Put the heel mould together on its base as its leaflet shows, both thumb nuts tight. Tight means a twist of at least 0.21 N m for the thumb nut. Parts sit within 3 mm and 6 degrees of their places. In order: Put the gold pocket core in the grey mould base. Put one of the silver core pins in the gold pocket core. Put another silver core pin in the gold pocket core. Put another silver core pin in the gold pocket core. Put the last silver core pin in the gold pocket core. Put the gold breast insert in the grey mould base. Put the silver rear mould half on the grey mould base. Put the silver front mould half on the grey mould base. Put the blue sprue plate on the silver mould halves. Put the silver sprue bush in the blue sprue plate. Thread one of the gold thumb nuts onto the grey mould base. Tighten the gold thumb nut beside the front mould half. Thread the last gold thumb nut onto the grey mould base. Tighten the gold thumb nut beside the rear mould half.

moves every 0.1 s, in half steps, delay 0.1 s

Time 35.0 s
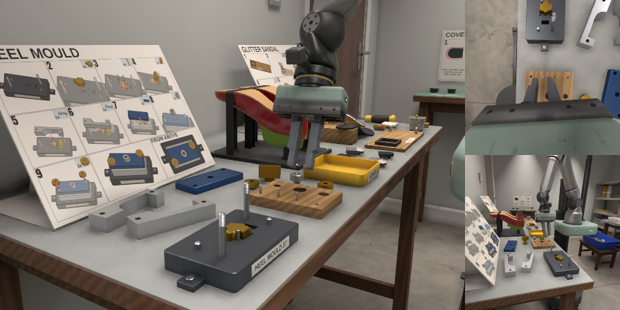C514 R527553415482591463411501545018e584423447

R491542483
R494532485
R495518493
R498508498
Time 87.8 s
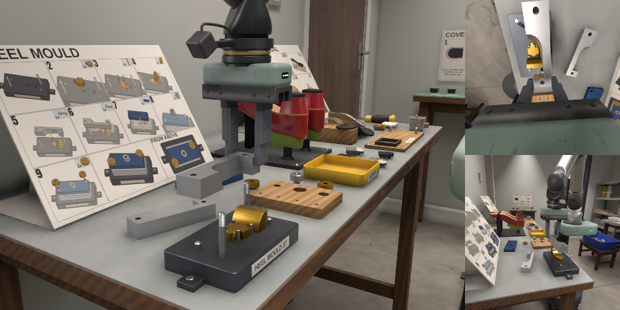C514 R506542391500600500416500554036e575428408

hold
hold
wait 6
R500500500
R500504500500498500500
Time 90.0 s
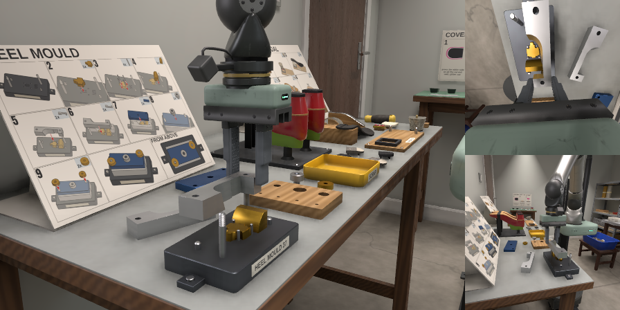C514 R506549391501600497416502554036e571430408

R498506502
R498508502502500502500
R498508502504500501500
R498508502504500501500
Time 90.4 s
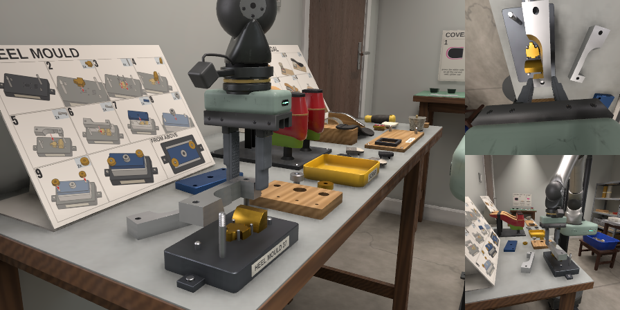C514 R506551391500600498416501554036e571431407

R498506502
R498506502
R498506502
R498508502
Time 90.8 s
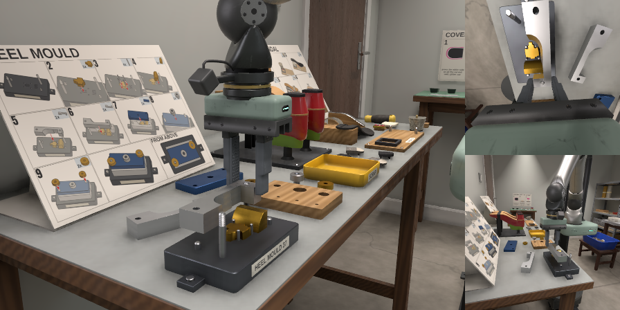C514 R506552391500600499416501554036e570432406

R498508502
R498508500
R500508500500498502500
R500508500
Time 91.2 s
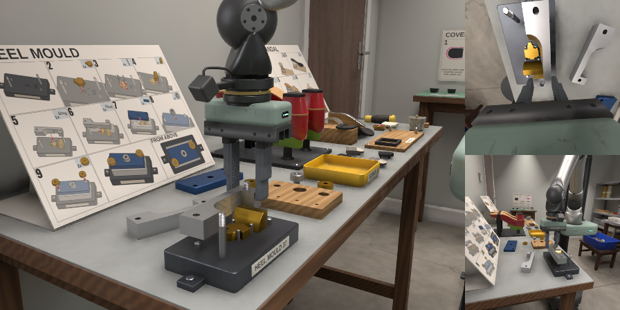C514 R506554391500600500416500554036e569433406

R500508500
R500510500
R500510500
R500510500
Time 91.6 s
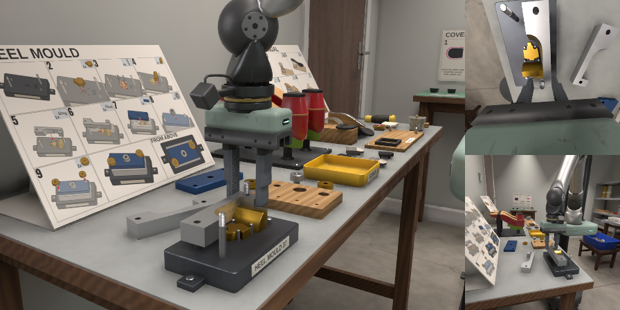C514 R506556391500600500415500553036e568434405

R500510500
R500510500
R500508500
hold
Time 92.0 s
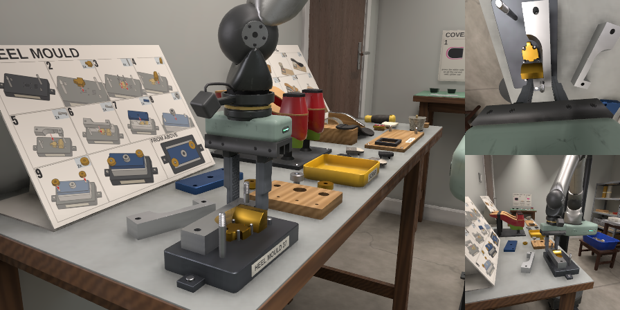C514 R506559391500600500415500553036e567435405

hold
R500502500500500500510
R500500500
hold
hold
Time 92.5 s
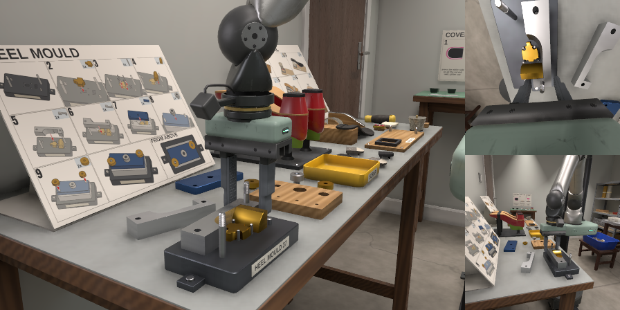C514 R506559391500600500415500553046e567435405

hold
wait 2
R500484500500500500506
R496466499
R486446500500506500500
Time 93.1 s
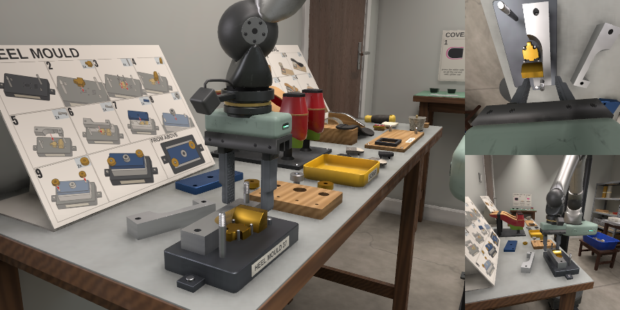C514 R505555391499600500415500553052e569433405

R470438503500512500500
R436454504500520500500e483514505
R404480505500526498500e451542497
R386496507500530498500e434562490
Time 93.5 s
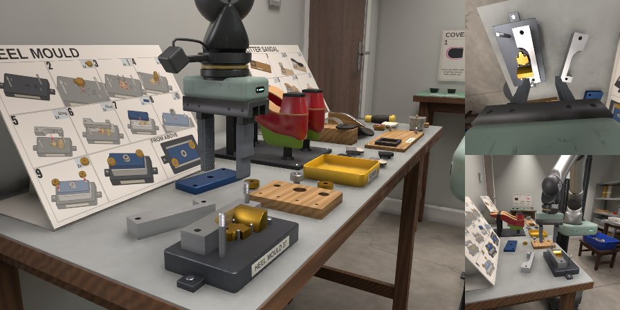C514 R492545392500600500424500565052e565436406

R387500505500530500500e432570490
R406514504500524502500e439568495
R426528505500518502500
R458530502
